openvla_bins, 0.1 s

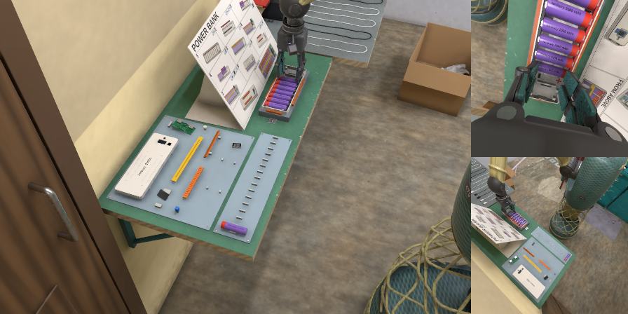R 173 -274 1416, 3 68 73, -93 -25 27, 48. Camera 926, -3 -67 -74

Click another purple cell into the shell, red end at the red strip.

126 134 120 128 129 127 173
